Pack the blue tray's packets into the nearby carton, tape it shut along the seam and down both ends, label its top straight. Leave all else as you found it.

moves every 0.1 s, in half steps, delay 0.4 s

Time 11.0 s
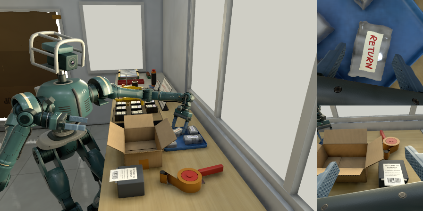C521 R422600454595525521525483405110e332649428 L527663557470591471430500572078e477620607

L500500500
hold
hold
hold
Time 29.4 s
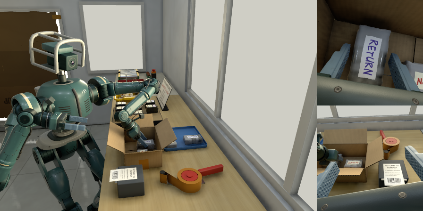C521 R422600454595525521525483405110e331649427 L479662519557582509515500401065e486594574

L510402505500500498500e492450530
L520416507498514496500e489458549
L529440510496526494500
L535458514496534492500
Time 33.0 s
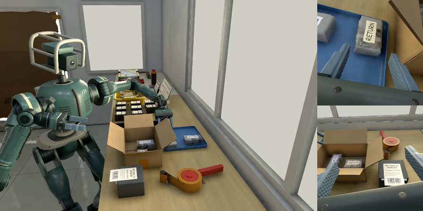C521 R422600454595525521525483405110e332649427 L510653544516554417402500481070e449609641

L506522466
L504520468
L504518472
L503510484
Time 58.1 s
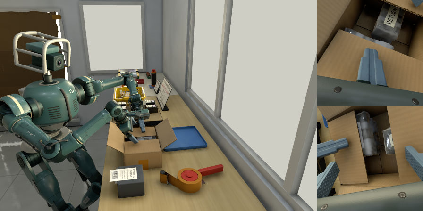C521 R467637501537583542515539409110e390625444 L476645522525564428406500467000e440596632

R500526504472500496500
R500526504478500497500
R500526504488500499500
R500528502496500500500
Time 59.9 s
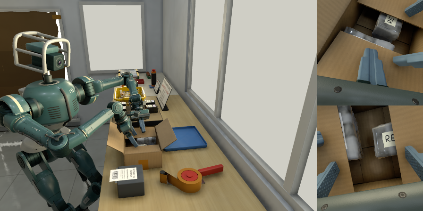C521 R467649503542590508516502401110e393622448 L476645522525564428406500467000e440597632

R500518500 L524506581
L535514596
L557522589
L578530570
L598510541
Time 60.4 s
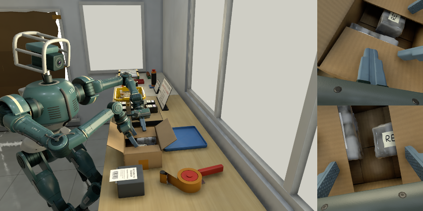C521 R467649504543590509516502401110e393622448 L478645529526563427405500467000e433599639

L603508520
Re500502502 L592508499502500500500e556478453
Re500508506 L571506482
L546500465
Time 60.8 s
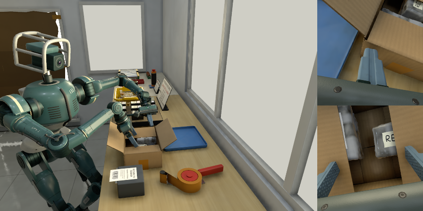C521 R467649504542590509516502401110e393622448 L492647546525564427406500467000e431600641

L524502457
L508488460
L496474468
L485460481
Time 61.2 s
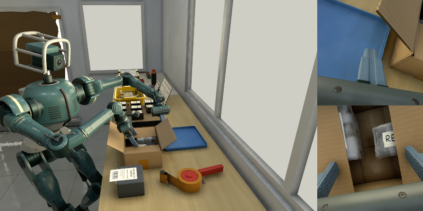C521 R467649504542590509516502401110e393623449 L509648545525564427405500468000e441597631

L477452491
L470450494
L461454490
L451462489
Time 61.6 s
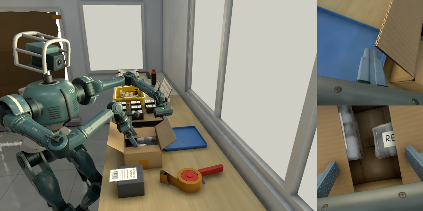C521 R467650504542590509516502401110e393623449 L510644537525564427405500468000e444594628

L445472489
L441484489
L439492489
L441506489
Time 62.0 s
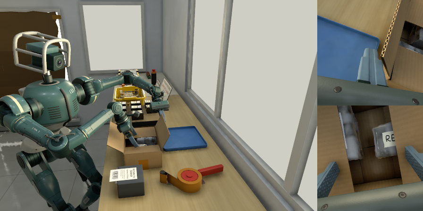C521 R467650504542590509516502401110e393623449 L502634535525564428405500467000e440593633

L441518489
L443530489
R500514498 L449540491
R494492498 L460548492
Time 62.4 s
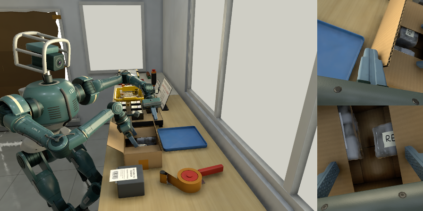C521 R467650504542590509516502401110e393623449 L490631533525564428406501467000e436595637

R484464497 L468552494
R472428494 L480546497
R457410490 L490540501
R439414489 L498528502
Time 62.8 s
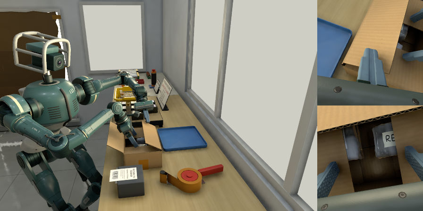C521 R467649504542590509516502401110e393622449 L480637532526564428406501467000e433598639

R423436486e484460455
R407460483e470446436
R397482482e460446430 L500528504
R393498482e454452434
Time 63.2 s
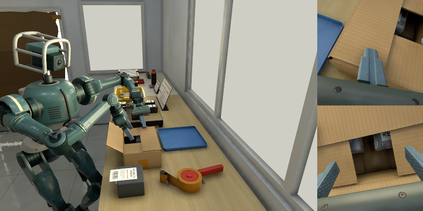C521 R459634502542590507516501401110e393615445 L476643530526563426405501467000e433599639

R397512484e455470444
R415542487e460508456
R439570491e466536470
R468576496
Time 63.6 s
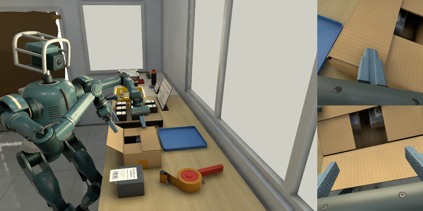C521 R438626499542590507516500401110e385604430 L476643530526562426405501467000e433598639

R490560499
R500534500
hold
R502502500
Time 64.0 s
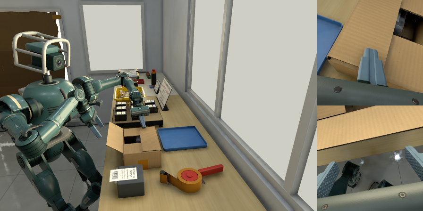C521 R421636496542590507516500401110e378609423 L476643530526562426405501468000e433599639

hold
hold
hold
R506502500
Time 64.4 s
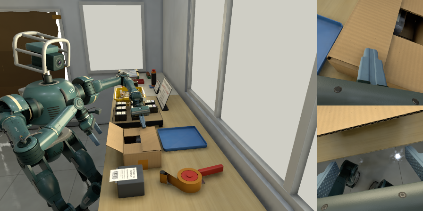C521 R421642496542591507516500401110e377612423 L476643530526562426405501467000e433599639

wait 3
R522512497 L502526506
R540522496500502500500 L502522506
R550518499
R550504503
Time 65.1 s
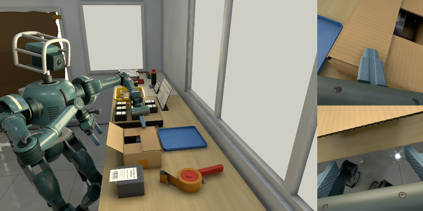C521 R421642496542591507516500401110e377612423 L476643530526562426405501467000e433599639

R546482505
R538462504
R536452504
R540452506
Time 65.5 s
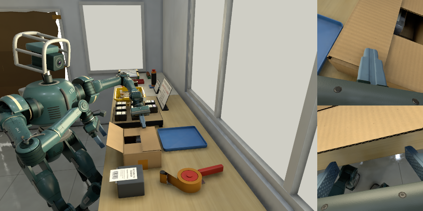C521 R429645496542591507515500401110e379613425 L476643531526563426405501467000e433599639

R546460507
R550466507
R557476509
R561488509
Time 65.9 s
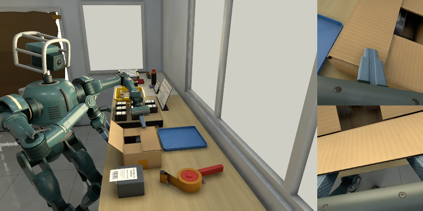C521 R437637497542591507515500401110e384608429 L476643531526563426405501467000e433599639

R563500509
R561512509
R557526509
R554536507
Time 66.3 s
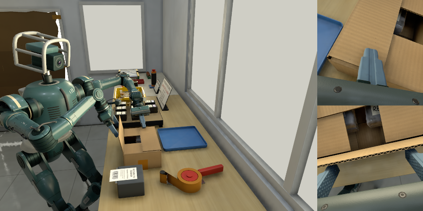C521 R448631499541591507515500401110e389603435 L476643531526563427405501467000e433599639

R546544505
R540550506
R530552504
R520548503
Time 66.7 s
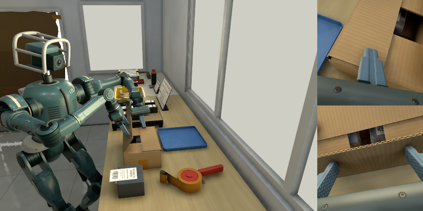C521 R460634501541591507516500401110e393604441 L476643531526563427405501467000e433599639

R510532501
R504512500 L504518506
R494486498 L509500514
R486458497 L515478521
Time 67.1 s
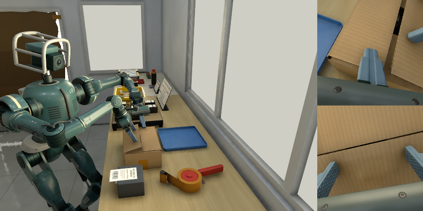C521 R467643502542591507515500401110e394609445 L476643531526563427405501467000e433599639

R476434493 L516450527
R473420489 L512432533
R477410483 L498426544
R479406479 L483426551500498500500
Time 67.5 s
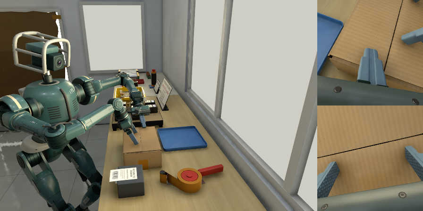C521 R467642502542591507515500401110e394607444 L477642532525564427405500467000e432599640

R483420477 L467430554
R489442481 L457436552
R495470490 L460448544e465536516
L472464532e478526507
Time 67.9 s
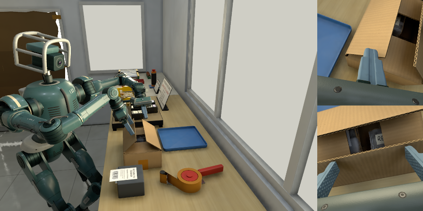C521 R462624499542591507515501401110e393597441 L477627541525564428405500467000e424602645

R502500500 L487482517
hold
L500502500
R500502500
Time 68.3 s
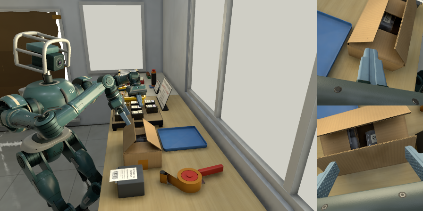C521 R460614495542591507515501401110e392593440 L469614551526564428406501467000e417609648

hold
hold
R498500500 L500500500
hold
R498500500
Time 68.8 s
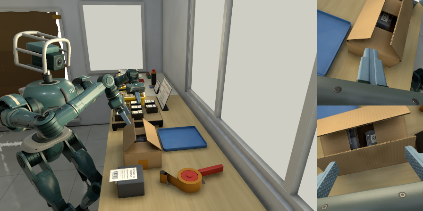C521 R460614495542591507515501401110e392593440 L468613553525564428406500467000e416609649

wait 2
B501500501
B505497507
B513491520
B522485535
B531479549
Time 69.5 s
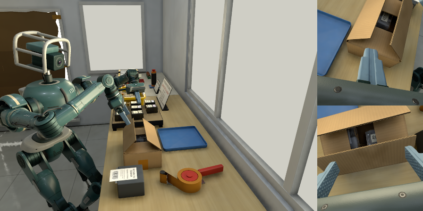C521 R460614496542591507515500401110e392593440 L468613553525564428406500467000e416609649

B538475559
B543472567
B546471571
B547471573
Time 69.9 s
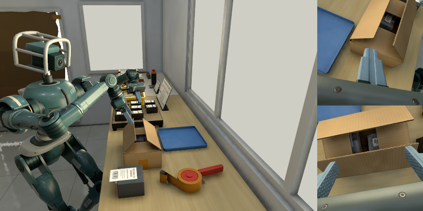C521 R466614497541591510523500403110e405593435 L470613555531564430408501460000e410609646

B546471571
B542473566
B537476559
B530480549
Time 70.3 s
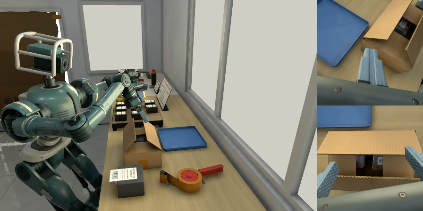C521 R482614503538591518542500409110e436593430 L474613560545564438418501442000e396609637

B522485536
B513491521
hold
hold
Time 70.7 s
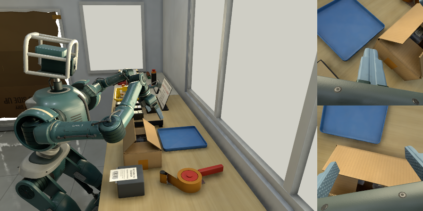C521 R496614511534591525559501419110e463593431 L477613566556564447431501428000e386609627

hold
hold
hold
R519514479500504500460
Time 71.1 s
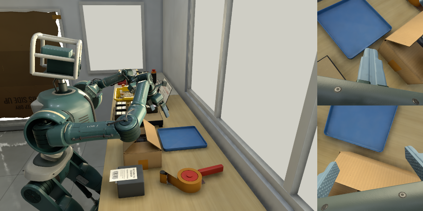C521 R500614514533591527563501422110e469593432 L478613568558564451435500424000e385609625

R538528458498508502460
R553540441498510502460
R560544433498512502460
R562548429498512502464
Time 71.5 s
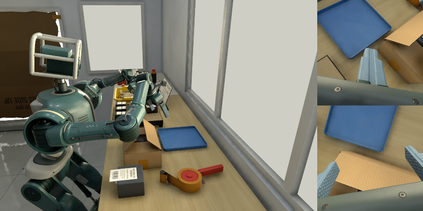C521 R500614514533591527563501422110e468593430 L478613568558564450435500424000e385609625

R564548428498512502500
R564548428498512502500
R564548428498514504500
R564548428498514502500
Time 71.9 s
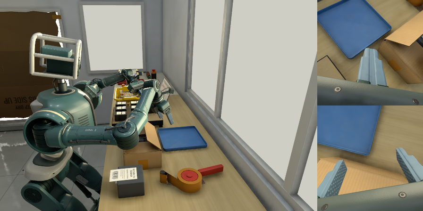C521 R511623501533591523556500417074e468599421 L478613568558564450435500424000e385609625

R564546428498512502500
R564546428498512502500
R564548428498514502500
R562548429498514502500
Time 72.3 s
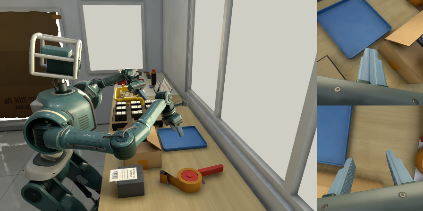C521 R526633485533593519548501412052e466603415 L478613568558564450435500424000e385609625

R560546431498512502500
R553538441498510502500
R542532454498508500500
R523516475
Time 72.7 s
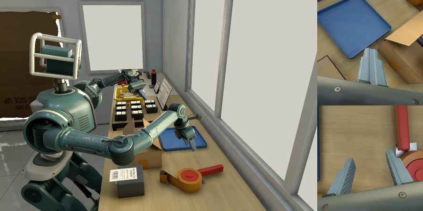C521 R539644469533593514539500408052e466607413 L478613568558564451435501424000e385609625

R508506492500502500500
hold
hold
hold
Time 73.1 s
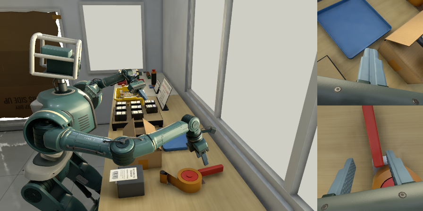C521 R550652458532594511532500405052e466608416 L478613568558564451435500424000e385609625

hold
R500498500
hold
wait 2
R498520500
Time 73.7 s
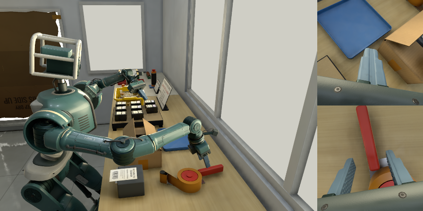C521 R550652457532594511532500405052e466608416 L478613568558564450435500424000e385609625

R498542500
R500552498
R500546500
R500542500
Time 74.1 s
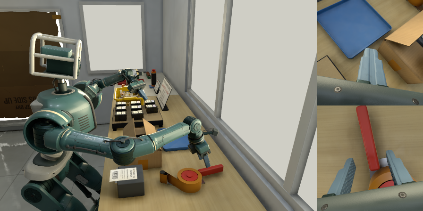C521 R550653457532594511532500405052e466608416 L478613568558564450435501424000e385609625

R500538500
R500536500
R500530500
R500518500
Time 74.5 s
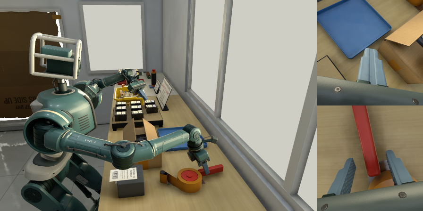C521 R550663457532594511532500405052e466613416 L478613568558564450435500424000e385609625

hold
R500500500
hold
R500500500500498500460
